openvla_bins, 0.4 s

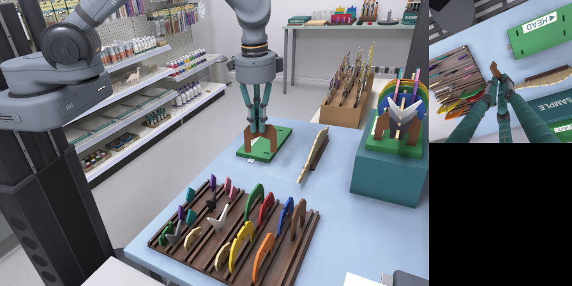R 119 -45 817, 11 86 50, 16 -51 85, 11. Base. Camera 1342, -9 -86 -49

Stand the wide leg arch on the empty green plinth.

128 109 191 134 173 155 0 128 128 128
